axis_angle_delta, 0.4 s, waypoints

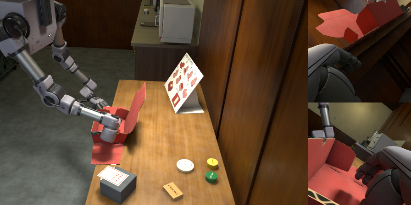R 426 -3 813, -14 57 -81, -11 80 58, 50, tips 15 15 123, 23 80 126, 5 80 125, -14 81 122, -35 81 109. L 266 276 703, 52 -38 -77, -62 45 -64, 96, tips 16 12 123, 26 -106 124, 5 -107 126, -16 -106 122, -40 -101 104. Base. Camera 878 -1340 1763, -14 86 -49, 98 18 5

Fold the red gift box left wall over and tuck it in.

right position: -0.3 0.0 -0.4; rotation: 0.96 0.28 -0.08 0.3; gripper: 6.4; thumb: -0.2 -1.3 -0.1; index: 0.0 0.0 0.0; middle: 0.0 0.0 0.0; ring: 0.0 0.0 0.0; little: 0.0 0.0 0.0
left position: 0.0 0.0 0.8; gripper: 8.5; thumb: -0.1 -1.2 0.1; index: -0.1 1.1 0.1; middle: 0.0 0.7 0.0; ring: 0.1 0.7 0.0; little: 0.1 0.5 0.3
base: 0.0 0.0 0.0
